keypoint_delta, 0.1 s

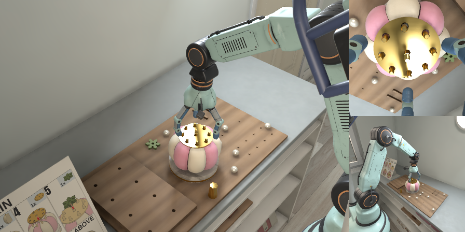R 84 802 892, -3 100 -3, -84 -1 54, 103, tips 0 -63 146, 49 30 147, -50 31 147. Base. Camera 970, 1 65 76, 100 -2 0

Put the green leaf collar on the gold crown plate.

R490479502512500501499501509t500499500i506503500m495501500 B500500500
